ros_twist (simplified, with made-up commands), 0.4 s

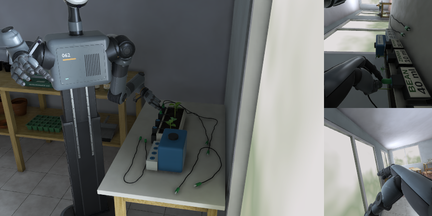R 503 -205 637, 72 50 -47, 69 -58 44, 96, tips 17 -13 122, 29 106 123, 6 107 125, -18 107 121. L -88 500 132, 45 68 -58, -89 34 -29, 0, tips 15 -41 122, 24 -56 125, 6 -45 63, -14 -43 56. Base. Camera 1576 -244 997, -82 37 -43, 41 91 1

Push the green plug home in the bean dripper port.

right_twist: {linear: {x: 0.000, y: 0.000, z: 0.000}, angular: {x: 0.00, y: 0.00, z: 0.00}}
right_gripper: {position: 0.096}
right_thumb: {thumb_x: 0.000, thumb_y: 0.000, thumb_z: 0.000}
right_index: {index_x: 0.000, index_y: 0.000, index_z: 0.000}
right_middle: {middle_x: 0.000, middle_y: 0.000, middle_z: 0.000}
right_ring: {ring_x: 0.000, ring_y: 0.000, ring_z: 0.000}
left_twist: {linear: {x: 0.000, y: -0.001, z: 0.001}, angular: {x: 0.00, y: 0.00, z: 0.00}}
left_gripper: {position: 0.000}
left_thumb: {thumb_x: -0.001, thumb_y: 0.002, thumb_z: 0.002}
left_index: {index_x: 0.000, index_y: 0.000, index_z: 0.000}
left_middle: {middle_x: 0.000, middle_y: 0.000, middle_z: 0.000}
left_ring: {ring_x: 0.000, ring_y: 0.000, ring_z: 0.000}
cmd_vel: {linear: {x: 0.000, y: 0.000}, angular: {z: 0.000}}
